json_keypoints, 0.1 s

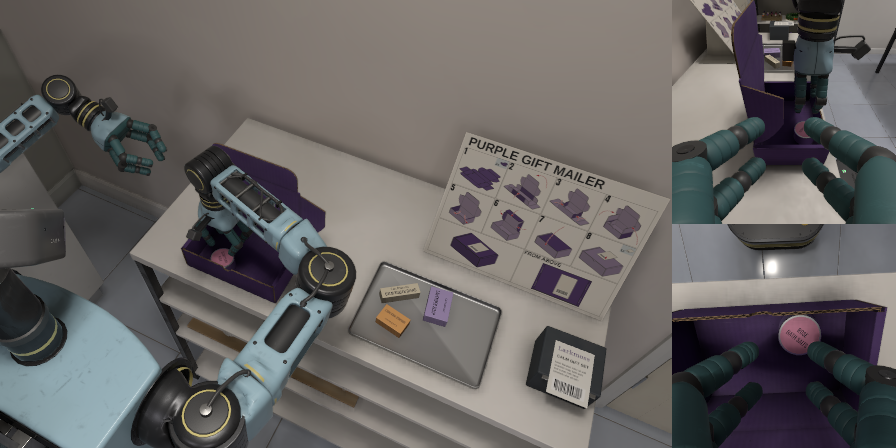R 449 24 112, 0 0 -100, 2 100 0, 36, tips 19 -27 130, 19 26 131, -19 26 131, -19 -26 131. L 497 222 222, 1 -91 -42, -100 -1 0, 29, tips 19 23 131, 19 -23 131, -19 -23 131, -19 23 131. Base. Camera -44 -445 1029, 56 24 -80, 44 -90 3
{"right": {"points": [448.8, 23.6, 231.5, 448.7, -4.6, 111.5, 450.0, 51.7, 111.5], "thumb": [19.0, -26.6, 130.3], "index": [18.6, 25.8, 130.5], "middle": [-18.6, 26.0, 130.6], "ring": [-18.6, -26.1, 130.5]}, "left": {"points": [495.4, 330.6, 272.7, 472.0, 221.3, 222.4, 521.2, 221.8, 222.5], "thumb": [18.8, 22.9, 131.4], "index": [18.6, -22.6, 130.8], "middle": [-18.6, -23.1, 131.2], "ring": [-18.6, 23.2, 131.2]}, "base": [0.0, 0.0, 0.000]}

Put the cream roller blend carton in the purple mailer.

{"right": {"points": [462.6, -42.2, 236.0, 457.4, -70.6, 116.1, 467.3, -14.2, 115.9], "thumb": [18.5, -27.5, 131.1], "index": [18.6, 26.2, 130.9], "middle": [-18.6, 26.4, 131.4], "ring": [-18.6, -26.1, 130.9]}, "left": {"points": [495.8, 329.8, 273.0, 472.2, 220.6, 222.6, 521.6, 221.1, 222.6], "thumb": [18.8, 22.8, 131.4], "index": [18.6, -23.6, 131.1], "middle": [-18.6, -23.5, 131.2], "ring": [-18.6, 22.6, 131.4]}, "base": [0.0, 0.1, 0.000]}
